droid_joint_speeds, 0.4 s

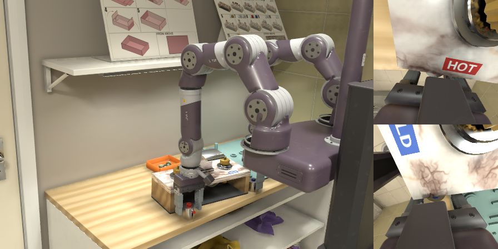R joints -16 36 53 95 -6 -3 -58, 321 -112 32, -1 0 -100, 99 -16 -1, 66. L joints 7 33 57 93 5 -3 -21, 319 221 31, -2 0 -100, -16 -99 0, 66. Torso joints 856. Base. Camera -564 1046 686, 71 -64 -29, -66 -75 4

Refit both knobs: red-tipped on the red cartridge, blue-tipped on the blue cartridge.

[0.00, 0.01, 0.08, -0.09, 0.15, 0.00, -0.15, 0.30, 0.01, -0.28, 0.56, -0.46, -0.20, 0.18, 0.19, 0.30, 0.000, 0.000, 0.000, 0.000]
